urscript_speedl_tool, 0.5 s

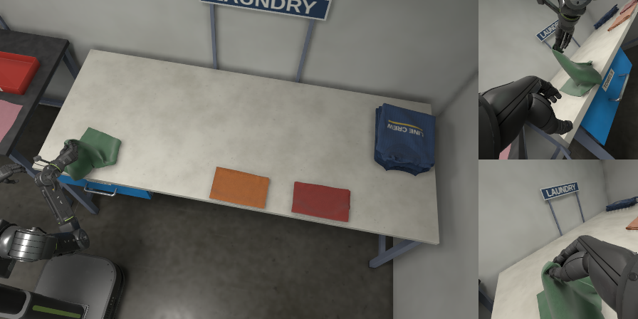R -734 1456 806, -25 41 88, 93 -15 34, 0, tips 13 32 105, 18 44 106, 4 44 107, -11 38 103, -23 40 92. L -972 1555 691, 31 90 31, -64 45 -63, 46, tips 13 -10 104, 18 -68 105, 3 -69 105, -10 -69 102, -23 -70 92. Base. Camera 2467, 2 89 45, 100 -2 0

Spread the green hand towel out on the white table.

speedl(in_tool([-0.040, -0.024, 0.072, 0.06, -0.10, -0.02]), a=5) # right
rq_move(255) # right
set_thumb([0.000, 0.000, 0.000]) # right
set_index([0.000, 0.000, 0.000]) # right
set_middle([0.000, 0.000, 0.000]) # right
set_ring([0.000, 0.000, 0.000]) # right
set_little([0.000, 0.000, 0.000]) # right
speedl(in_tool([-0.008, 0.002, -0.010, -0.05, 0.00, 0.00]), a=5) # left
rq_move(111) # left
set_thumb([0.000, 0.000, 0.000]) # left
set_index([0.000, 0.000, 0.000]) # left
set_middle([0.000, 0.000, 0.000]) # left
set_ring([0.000, 0.000, 0.000]) # left
set_little([0.000, 0.000, 0.000]) # left
set_base([0.000, 0.000, 0.000])
